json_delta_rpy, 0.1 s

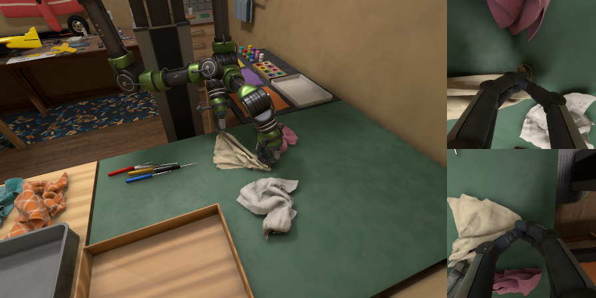R 349 119 67, 0 0 -100, -100 4 0, 0, tips 0 -4 144, 12 -2 146, -12 5 147. L 540 238 26, 1 0 -100, 89 47 0, 0, tips 0 2 144, 12 0 145, -12 -6 148. Base. Camera 985 -63 600, -69 21 -70, 32 95 -4

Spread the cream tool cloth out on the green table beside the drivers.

{"left": {"thumb": {"thumb_x": 0.0, "thumb_y": 20.0, "thumb_z": 6.0}, "index": {"index_x": 0.0, "index_y": -17.0, "index_z": 3.9}, "middle": {"middle_x": 0.0, "middle_y": -19.0, "middle_z": 5.0}}}
